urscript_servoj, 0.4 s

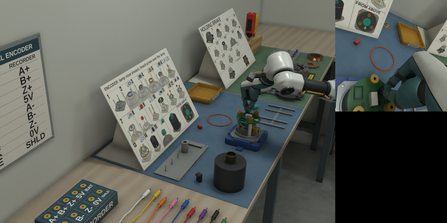R joints 26 7 82 -30 -97 71, 497 -382 116, 2 -1 -100, 17 -98 1, 0, tips 15 41 124, 17 51 126, 7 44 66, -10 42 59, -22 41 53. Torso joints 453. Base. Camera 1257 756 797, -33 -82 -46, -93 37 0
servoj([0.4452, 0.1266, 1.4338, -0.5225, -1.6924, 1.2389])
rq_move(255)
set_thumb([0.015, 0.041, 0.124])
set_index([0.017, 0.051, 0.126])
set_middle([0.007, 0.044, 0.066])
set_ring([-0.010, 0.042, 0.059])
set_little([-0.022, 0.041, 0.053])
set_torso([0.453])
set_base([0.000, 0.000, 0.0000])

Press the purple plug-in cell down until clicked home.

servoj([0.4524, 0.1262, 1.4563, -0.5210, -1.7296, 1.2138])
set_thumb([0.017, 0.054, 0.119])
set_index([0.019, 0.036, 0.120])
set_middle([0.007, 0.045, 0.063])
set_ring([-0.010, 0.043, 0.057])
set_little([-0.022, 0.041, 0.052])
set_base([0.000, 0.000, -0.0001])
